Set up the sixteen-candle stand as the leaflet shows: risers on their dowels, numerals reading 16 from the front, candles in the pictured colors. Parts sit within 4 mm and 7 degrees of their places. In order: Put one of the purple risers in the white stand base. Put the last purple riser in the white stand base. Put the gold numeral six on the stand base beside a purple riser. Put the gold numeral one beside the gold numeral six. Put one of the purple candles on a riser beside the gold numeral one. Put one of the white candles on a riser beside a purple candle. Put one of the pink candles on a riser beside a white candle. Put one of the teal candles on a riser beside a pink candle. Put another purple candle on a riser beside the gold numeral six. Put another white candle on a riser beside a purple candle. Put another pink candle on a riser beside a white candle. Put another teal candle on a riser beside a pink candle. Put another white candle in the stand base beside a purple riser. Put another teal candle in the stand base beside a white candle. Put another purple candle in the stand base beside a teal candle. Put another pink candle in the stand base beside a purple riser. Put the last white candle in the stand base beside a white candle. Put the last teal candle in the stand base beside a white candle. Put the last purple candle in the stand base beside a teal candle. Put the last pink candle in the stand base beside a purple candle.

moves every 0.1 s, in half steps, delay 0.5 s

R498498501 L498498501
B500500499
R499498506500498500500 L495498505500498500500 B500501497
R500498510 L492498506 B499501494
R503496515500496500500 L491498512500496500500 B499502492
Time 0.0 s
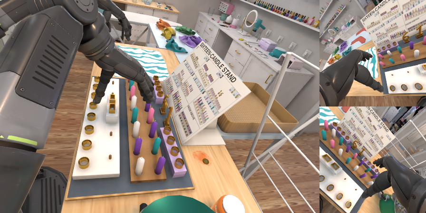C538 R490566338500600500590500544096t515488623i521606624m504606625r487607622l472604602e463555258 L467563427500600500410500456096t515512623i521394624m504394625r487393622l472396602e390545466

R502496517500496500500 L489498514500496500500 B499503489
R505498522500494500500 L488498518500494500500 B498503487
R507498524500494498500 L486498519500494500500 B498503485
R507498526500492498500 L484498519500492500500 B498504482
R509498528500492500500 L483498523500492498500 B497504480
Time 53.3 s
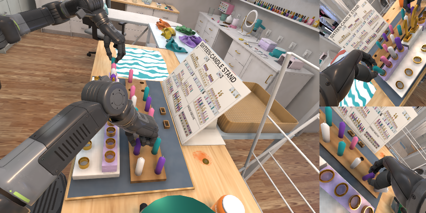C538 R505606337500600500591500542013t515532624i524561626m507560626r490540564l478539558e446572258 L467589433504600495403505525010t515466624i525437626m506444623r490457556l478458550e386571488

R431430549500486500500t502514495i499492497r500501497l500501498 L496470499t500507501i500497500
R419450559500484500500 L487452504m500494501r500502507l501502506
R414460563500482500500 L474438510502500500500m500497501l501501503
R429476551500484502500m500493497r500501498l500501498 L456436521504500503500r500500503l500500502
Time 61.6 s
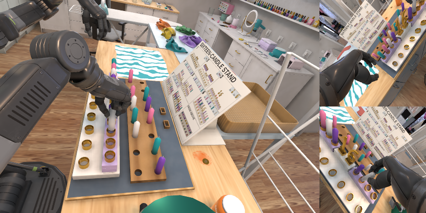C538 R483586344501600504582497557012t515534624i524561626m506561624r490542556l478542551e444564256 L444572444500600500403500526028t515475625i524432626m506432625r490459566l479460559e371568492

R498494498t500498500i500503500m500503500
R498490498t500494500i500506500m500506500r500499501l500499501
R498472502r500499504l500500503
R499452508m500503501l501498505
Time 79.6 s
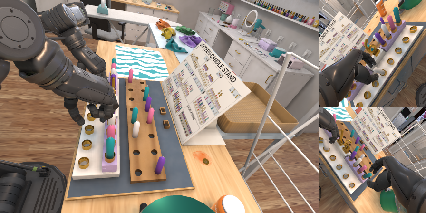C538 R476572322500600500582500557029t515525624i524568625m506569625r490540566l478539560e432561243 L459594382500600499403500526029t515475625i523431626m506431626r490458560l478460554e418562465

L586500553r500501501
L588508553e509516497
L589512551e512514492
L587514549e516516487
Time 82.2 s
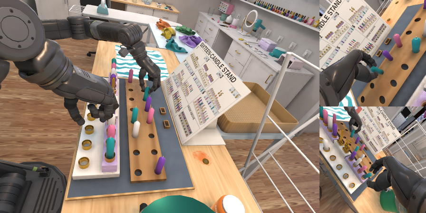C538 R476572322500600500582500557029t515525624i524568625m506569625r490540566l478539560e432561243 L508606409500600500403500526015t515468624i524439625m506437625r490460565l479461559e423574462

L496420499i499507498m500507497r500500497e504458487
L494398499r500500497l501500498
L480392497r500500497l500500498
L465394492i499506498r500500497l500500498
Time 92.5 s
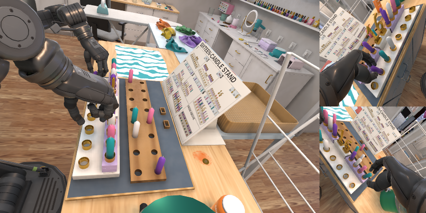C538 R476572322500600500582500557029t515525624i524568625m506569625r490540566l478539560e432561243 L453600412500600498409501542019t515469624i524435625m506435625r489457556l478459551e389574487

L564450555502490500500t501501501m500500501r500500502l500499503e516476489
L578478566502488500500r500500502l500500502
L581500570502488500500
L581516570502488500500r500500502
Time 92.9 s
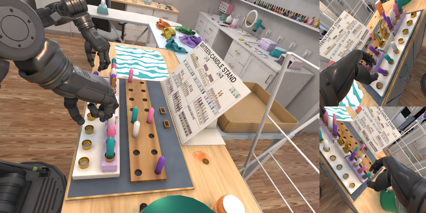C538 R476572322500600500582500557029t515525624i524568625m506569625r490540566l478539560e432561243 L455589414501600498409502542027t514474624i524432625m506432625r490460560l478461555e391571486

L580528568502488498500r500500502l501500501
L566548556502490498500
L548566542502492498500
L526566525
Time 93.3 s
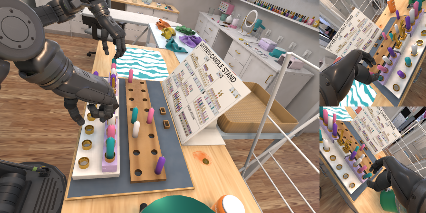C538 R476572322500600500582500557029t515525624i524568625m506569625r490540566l478539560e432561243 L469580425500600499406500535029t515475625i524431625m506431626r490460564l478461558e395566484

L509550510500498498500
L500526502
L498508498
hold
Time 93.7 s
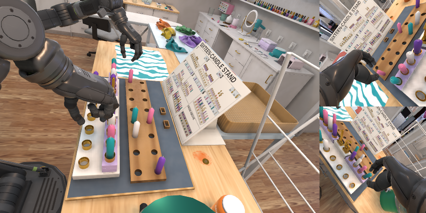C538 R476572322500600500582500557029t515525624i524568625m506569625r490540566l478539560e432561243 L484588439499600500404499527029t515475625i524431625m506432626r490460566l479461560e399569482

hold
L498498500
hold
R500500502 L498500500t500496500i500501501m500504500e496494501
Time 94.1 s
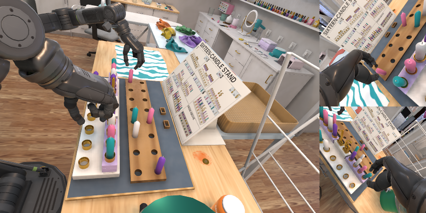C538 R476572322500600500582500557029t515525624i524568625m506569625r490540566l478539560e432561243 L487597441500600500403500526029t515475625i524431625m506432626r490460566l479461560e398574483

R508506513 L498516500t500490500i500507501m500509500
R520514528 L498532500t500494499i500511500
R536526549 L498544502t500494499i500507499m500506499
R548532563 L500536502t500498499m500501499
R555538570 L498524500t500493498i499501499m500502498r500500499l500500499
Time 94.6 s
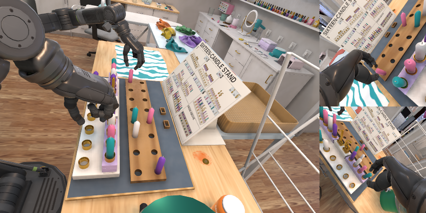C538 R476572322500600500582500557029t515525624i524568625m506569625r490540566l478539560e432561243 L487597441500600500403500526027t515474625i524431625m506432626r490460566l479461560e398574483

R557540572 Lt501489498i499504499m500503499r500500497l500500497
R557540572 Lt501489497i499505499m500504499
R555542570 L496496499t501489497i499506498m500505499r500500497
R552546565 L496480499t501489497i499507498m499506498r500500497l501499498
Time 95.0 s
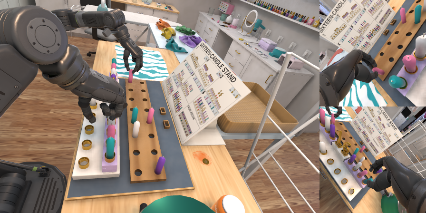C538 R482576330500600500582500557029t515525624i524568625m506569625r490540566l478539560e436561247 L487604441500600500403500526014t515469624i524440625m506440625r490460566l479461560e397576483

R543552556 L498454500t502488496l501499498
R527548535 L498420500t502486495i498508497m499506497r500500497l501499498
R510538512 L496398497l500500498
R500520500 L493386495t502487496i498511496m501502499r500499497l500500498e519450483
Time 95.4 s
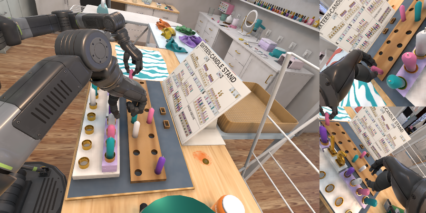C538 R494585345499600500582501557029t515525624i524568625m506569625r490540566l478539560e446563260 L487606441500600500403500526012t515467624i524439626m507440625r490460563l479461557e397577484

L485386491e519446481
Re498496498 L466394486500504500500i498512496r500499498l500499498e506452489
L445410479500508500500e494462497
L420432470500512500500t503491497i497511497m500499501r500499499e476474508
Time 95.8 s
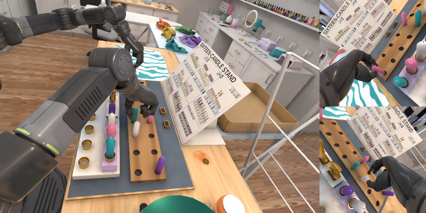C538 R502595355499600500582501557029t515525624i524568625m506569625r490540566l478539560e452567270 L487595441500600500403500526010t515465624i524437626m505443624r490460560l479460555e398574483

L403462463502512500500t503492498m500498501l500499499e464492518
L397490462502514500500t503490497m500499500r499499499e455504525
L399516463500514500500t503489497i497512496m500501500r499499499e451512526
L412548467500512502500t503488496
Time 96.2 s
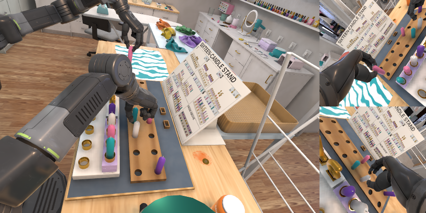C538 R502597355500600500582500557029t515525624i524568625m506569625r490540566l478539560e452567270 L481570439500600500404500529009t514465624i525437626m506444624r490459557l478459552e400562480

L429576474500510502500
L458592483m500499500r500499500
L479596490498504502500
L492578497t502490497m500498501
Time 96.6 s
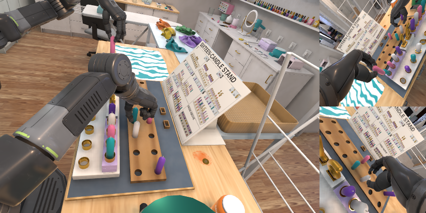C538 R502597355500600500582500557029t515525624i524568625m506569625r490540566l478539560e452567270 L463567432501600501407500537010t515465624i524437626m506443624r490458556l478458551e393561483

L496554497t502492498i499510497m500498501
L498524498
Li499511497
hold
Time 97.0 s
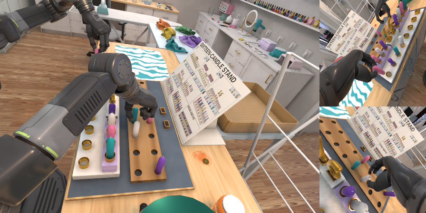C538 R502597355500600500582500557029t515525624i524568625m506569625r490540566l478539560e452567270 L451582428501600501409500542010t515465624i523437626m506444624r490457556l478458551e383568489

hold
Lt503491497i498509497m500503498
hold
R499498494 L501498496t503490497
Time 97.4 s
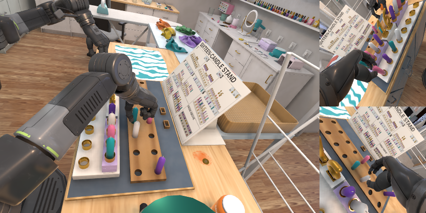C538 R502597355500600500582500557029t515525624i524568625m506569625r490540566l478539560e452567270 L451593428500600500409500542011t515466624i524437626m506442625r490457556l478458551e379573491

Lt503489497i498510497
L499498496m500501500
hold
Li498511496
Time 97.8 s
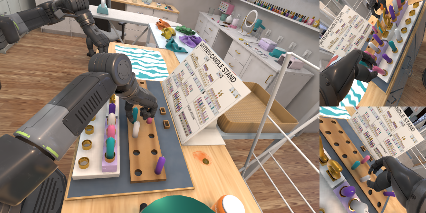C538 R502597355500600500582500557029t515525624i524568625m506569625r490540566l478539560e452567270 L451592428500600500409500542011t515466624i524438626m506443624r490457556l478458551e379573491

hold
hold
hold
Lt504488496
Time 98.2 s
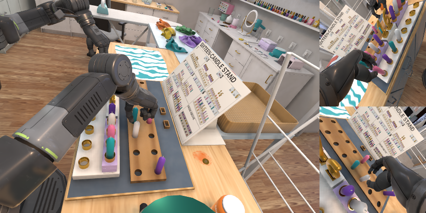C538 R502597355500600500582500557029t515525624i524568625m506569625r490540566l478539560e452568270 L451593427500600500409500542010t515466624i524438626m506443624r490457556l478458551e379573491

hold
Lt504487496
L498498500500500498500t503487496m500502499
L496500501499500496500i497512496
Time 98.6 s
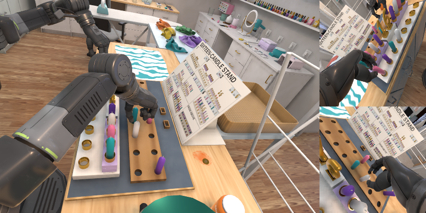C538 R502597355500600500582500557029t515525624i524568625m506569625r490540566l478539560e452568270 L451593427500600500409500542010t515466624i524438626m506444624r490457556l478458551e379573491

L495502503497500493500
L495502503497498493500
L497506504497498495500
L498514500
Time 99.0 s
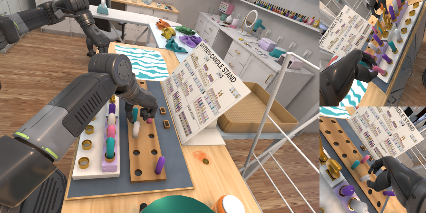C538 R502597355500600500582500557029t515525624i524568625m506569625r490540566l478539560e452568270 L451593427500600500409500542010t516466624i525438626m506444624r490457556l478458551e379573491

L498520498
L498520498
L498516500
Lm500500501
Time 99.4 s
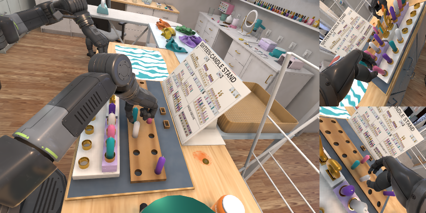C538 R502597355500600500582500557029t515525624i524568625m506569625r490540566l478539560e452568270 L450594428504600498409505542010t516466624i524438626m506444623r490457556l478458551e375574492

hold
hold
R500518498t500504500i500495500m500496500 L498500498t501493498i499507498
R500536498t500510500i500489500m500490500 L498502498t500499500i500501500
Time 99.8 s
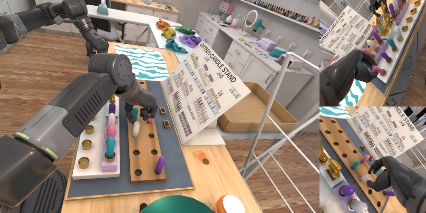C538 R502597355500600500582500557029t515525624i524568625m506569625r490540566l478539560e452568270 L451598428504600497409505542010t516466624i524438626m506444623r490457556l478458551e374575492

R498542498t500511500m500489500 L498500498t500501500i500499500m500499500
R498536498t500506500i499494500m500495500 L498498498t500502500i500499500m500498500
R498522498t500500499i499499500m500500499 L498496498t500502500i500498500m500497500
R498512498t500506498i499497499m500498499r500500499l501500499 L498492498t500503500i500498500m500496500
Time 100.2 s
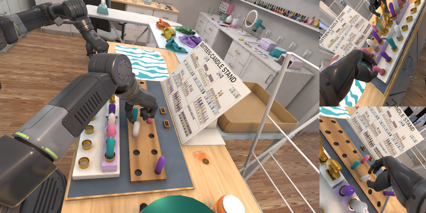C538 R502597355500600500582500557029t515525624i524568625m506569625r490540566l478539560e452568270 L451598428505600498409505542010t516466624i524437626m506444624r490457556l478458551e373576492

Rt501512496i499494498m500495498r500500497l501500497 L498478498t500507500i500494499m500491500r500501502l500501501
R498496498t501514496i499493498m500494498 L500460498t500502500i500500499m500495501r500500504l501502505
R498480498r500500497l500500497 L509436497502494502500t500506500i500495500m500491501r500501504l500501503e528470492
R498456498t501514496i498493497m500494497r500500497l500500498 L515418496501488504500t500509500i500491500m500489501r500503504l501502505e543462487
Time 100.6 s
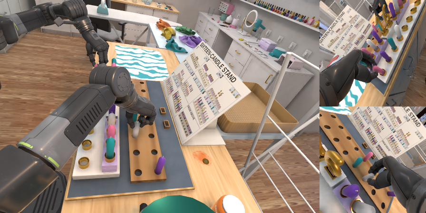C538 R502605355500600500582500557014t515531625i524560626m506560626r490540566l478539560e452571269 L451598428505600498409505542014t515468624i524436626m506443624r490457556l478458551e373576492

R498424498l500500498 L523410494501482504500t500515500i500485500m500484500r500503504l501501504
R496404497r500500497l501501498 L525418494503480505500t500518500i500484500m500483500r500501505l501501504
R491388503 L523434496503482505500t500515500i500487500m500486500
R481390505i499493498m499494498r500501497l500501498 L515454496502488502500m500491500r500500502
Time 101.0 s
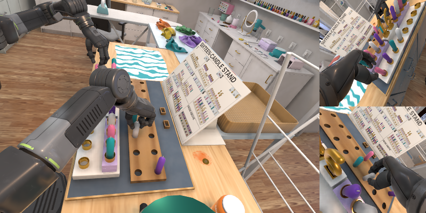C538 R502606355500600500582500557012t515532624i524559626m506560625r490540563l479540557e452572269 L451593428504600498409505541024t515473624i524432625m506435625r490457559l478460554e375575492

R462398510 L506476499502494500500r500500501
R443408515l500500498
R424424520r499501498l500501498
R409442523500498498500 L498498498500500500500
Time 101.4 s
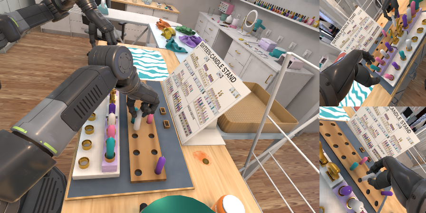C538 R502590354500600500582500557012t515532624i523559625m507560625r491540560l479540554e452566270 L456576428501600499405501530058t515489624i524415626m506417625r490460565l479461559e385567488

R402460526
R400476526500500500500t502513496r500502499
R400504526e492476509
R409532525e497488508
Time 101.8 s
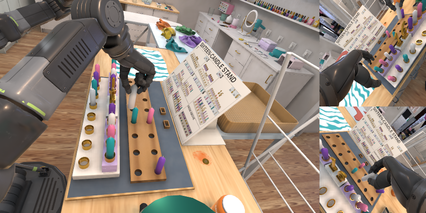C538 R493570357500600500582500557012t515533624i524559625m506560625r491541557l479541552e451555274 L457572428500600500403500526070t515496624i524411625m506411625r490460566l479461559e390563485

R434566517e505512497
R462590508
R486602502
R494596497t501509497i499495498m500495498
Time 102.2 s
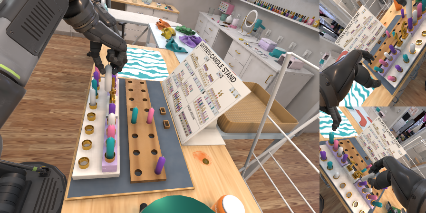C538 R473563363501600500582499558012t515533624i524559625m506560625r490543556l478542551e448548276 L458572428500600500403500526070t515496624i524411625m506411625r490460566l479461559e390563485

R499572496
R496548497t501509498
R496522499
R498506500
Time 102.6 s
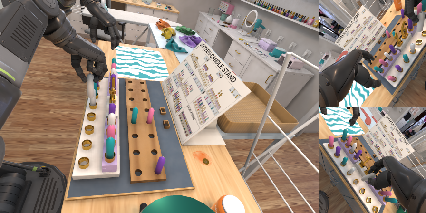C538 R462578366501600500582499558012t515533624i524559625m506560625r490543555l478542551e449549275 L457572428500600500403500526070t515496624i524411625m506411625r490460566l479461559e390563485

hold
hold
hold
R498506498498500500500
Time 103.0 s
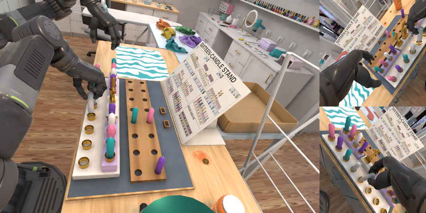C538 R461592366501600500582499558013t515532624i524559625m506560625r490543555l478542551e451557274 L458572428500600500403500526070t515496624i524411625m506411625r490460566l479461559e390563485

R498516500496500497500
R498522500496500497500
R496524499498500500500t501507498i499496499m500497499
R498524498t500502500i500499500m500499500
R498522498t500499500i500501500m500501500
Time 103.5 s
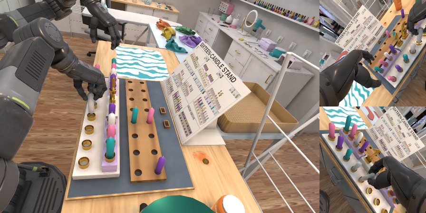C538 R461593366501600500582499558013t515532624i524559625m506560625r490543555l478542551e451558274 L458572428500600500403500526070t515496624i524411625m506411625r490460566l479461559e390563485

Rt500499500i500501500m500501500
R498500498t500498500i500502500m500502500
R498494498t500498500i500503500m500503500
R498490498t500495500i500507500m500506500r500499501l500499501
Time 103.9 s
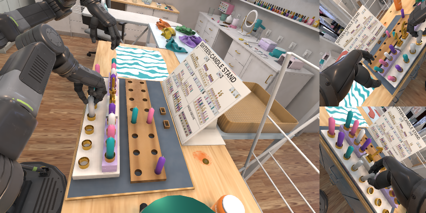C538 R461598366501600498582500558013t515532624i524559625m506560625r490543555l478542551e452560275 L458572428500600500403500526070t515496624i524411625m506411625r490460566l479461559e390563485

R498472498i500507500m500506500r500499502
R498450498r500498506l501498505
R506422499r500499504l500499504
R518404501r500498507l501498504
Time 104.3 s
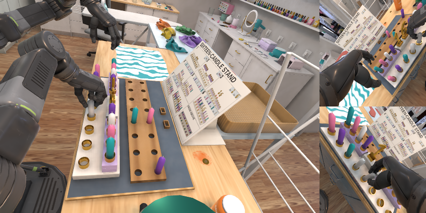C538 R461600366501600498582500558016t515530625i524561626m506562625r490543555l478542551e452561275 L458572428500600500403500526070t515496624i524411625m506411625r490460566l479461559e390563485

R546406506r500499505l501498503
R574428508502500500500l501499503
R598460510r500500502
R608490512502500500500e510506526
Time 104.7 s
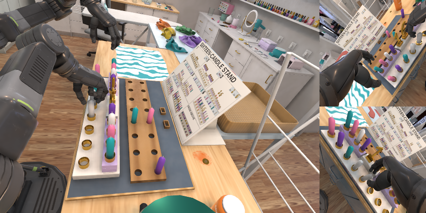C538 R462595366501600498582500558028t515526625i524568625m506568625r490542558l478540553e452558275 L458572428500600500403500526070t515496624i524411625m506411625r490460566l479461559e390563485

R606522512502500500500l500501501
R594546510
R572574508
R548588504502500498500
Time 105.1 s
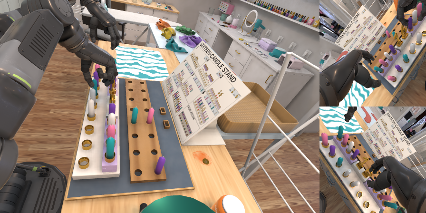C538 R470577368501600498582500558029t515525625i524568626m506569625r490540565l479538558e451552278 L457572428500600500403500526070t515496624i524411625m506411625r490460566l479461559e390563485

R524582500
R507556497
R498528498
hold
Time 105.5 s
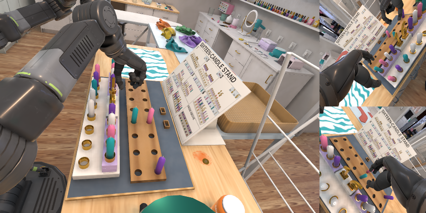C538 R492580371500600499582501558029t515525625i524568626m506569625r490540566l479539559e454555284 L458572428500600500403500526070t515496624i524411625m506411625r490460566l479461559e390563485

hold
hold
R498516498t500506500i500494500m500494500
R498536498t500512500i500488500m500489500
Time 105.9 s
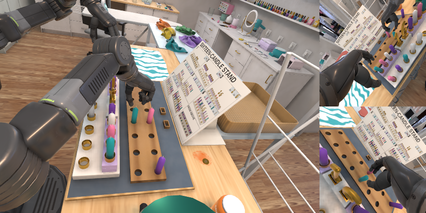C538 R499597372500600500581500558029t515525625i524568626m506569625r490540566l479539559e456565283 L458572428500600500403500526070t515496624i524411625m506411625r490460566l479461559e390563485

R496544497t501504499i500498499m500498499
R496536497t501509497i499496498m500496498r500500498l500500499
R498522498t501503499i499497499m500498499r499500500l500500501
R498508500t500508498i499492499m500494499r500500499l500500499
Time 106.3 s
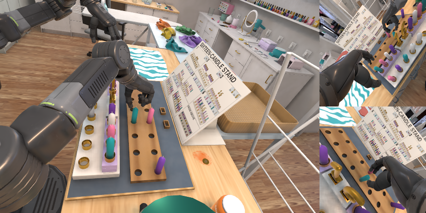C538 R499597372500600500582500558028t515525625i524568626m506569625r490540566l479539559e456565283 L458572428500600500403500526070t515496624i524411625m506411625r490460566l479461559e390563485

Rt501512497i499490498m500493498r500500497l501500497
R498498500t501515496l501500497
R498482498i499493498r500500497l501501497
R498458498m500494498r500500497l500500498
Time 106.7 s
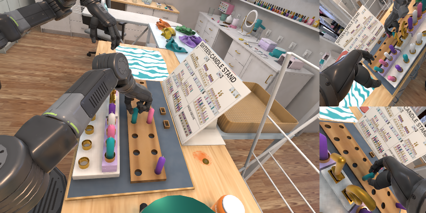C538 R499605372500600500582500558014t515533623i524562625m506562624r490540565l479539559e456569282 L458572428500600500403500526070t515496624i524411625m506411625r490460566l479461559e390563485

R498426498l500500498
R496406497r500500497l500500498
R496394499
R496390497r500501498l500501498
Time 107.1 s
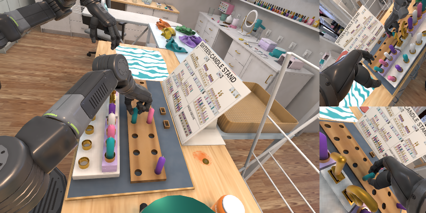C538 R499606372500600500582500558012t515533624i524560625m506560625r490540562l479539556e456569282 L458572428500600500403500526070t515496624i524411625m506411625r490460566l479461559e390563485

R485394491
R471400481
R447420467r499501499l500501499
R429442454
